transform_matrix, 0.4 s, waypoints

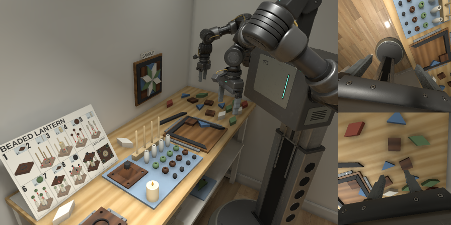R 120 -667 199, 0 0 -100, -81 -59 0, 49. L 316 -19 333, 0 0 -100, 0 -100 0, 110. Base. Camera 838 774 779, -28 -84 -47, -95 31 3
right matrix: 0.588 -0.809 -0.001 0.120 -0.809 -0.588 -0.003 -0.667 0.002 0.002 -1.000 0.199; gripper: 0.049
left matrix: 1.000 0.001 0.000 0.316 0.001 -1.000 0.001 -0.019 0.000 -0.001 -1.000 0.333; gripper: 0.110
base: 0.000 0.000 0.000

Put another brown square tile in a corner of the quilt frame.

right matrix: 0.385 -0.923 0.003 0.148 -0.923 -0.385 -0.001 -0.732 0.002 -0.002 -1.000 0.063; gripper: 0.073
left matrix: 1.000 0.001 0.000 0.316 0.001 -1.000 0.000 -0.019 0.000 0.000 -1.000 0.333
